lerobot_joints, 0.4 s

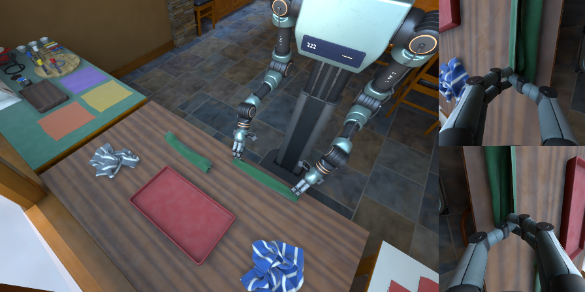R joints -17 -3 98 14 -50 -11, 432 -169 827, 52 22 -83, 85 -1 53, 0, tips 0 -1 143, 12 1 144, -12 5 146. L joints -16 -6 97 15 -51 -14, 439 144 831, 51 -27 -82, -85 1 -53, 0, tips 0 3 142, 12 -6 145, -12 -6 145. Torso joints 867. Base. Camera 998 148 1724, -49 -38 -78, -61 79 0
{"right_j1.pos": -17.2, "right_j2.pos": -3.0, "right_j3.pos": 97.9, "right_j4.pos": 14.5, "right_j5.pos": -50.0, "right_j6.pos": -11.2, "right_grip.pos": 0, "right_thumb_x.pos": 0.0, "right_thumb_y.pos": -1.4, "right_thumb_z.pos": 142.8, "right_index_x.pos": 11.5, "right_index_y.pos": 0.9, "right_index_z.pos": 144.1, "right_middle_x.pos": -11.5, "right_middle_y.pos": 4.7, "right_middle_z.pos": 145.9, "left_j1.pos": -15.8, "left_j2.pos": -5.6, "left_j3.pos": 97.0, "left_j4.pos": 15.3, "left_j5.pos": -51.3, "left_j6.pos": -14.4, "left_grip.pos": 0, "left_thumb_x.pos": 0.0, "left_thumb_y.pos": 3.5, "left_thumb_z.pos": 141.9, "left_index_x.pos": 11.5, "left_index_y.pos": -6.4, "left_index_z.pos": 144.7, "left_middle_x.pos": -11.5, "left_middle_y.pos": -5.8, "left_middle_z.pos": 144.8, "t1.pos": 866.6, "forward.pos": 0.0, "left.pos": 0.0, "turn_left.pos": 0.0}

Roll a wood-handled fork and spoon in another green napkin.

{"right_j1.pos": -19.9, "right_j2.pos": -3.0, "right_j3.pos": 97.7, "right_j4.pos": 16.5, "right_j5.pos": -43.7, "right_j6.pos": -14.1, "right_grip.pos": 0, "right_thumb_x.pos": 0.0, "right_thumb_y.pos": 13.2, "right_thumb_z.pos": 134.0, "right_index_x.pos": 11.5, "right_index_y.pos": -8.7, "right_index_z.pos": 139.0, "right_middle_x.pos": -11.5, "right_middle_y.pos": -10.4, "right_middle_z.pos": 138.0, "left_j1.pos": -18.4, "left_j2.pos": -5.4, "left_j3.pos": 96.9, "left_j4.pos": 17.7, "left_j5.pos": -45.2, "left_j6.pos": -17.7, "left_grip.pos": 0, "left_thumb_x.pos": 0.0, "left_thumb_y.pos": -9.0, "left_thumb_z.pos": 134.8, "left_index_x.pos": 11.5, "left_index_y.pos": 4.7, "left_index_z.pos": 139.5, "left_middle_x.pos": -11.5, "left_middle_y.pos": 5.5, "left_middle_z.pos": 139.6, "t1.pos": 866.6, "forward.pos": 0.0, "left.pos": 0.1, "turn_left.pos": 0.0}
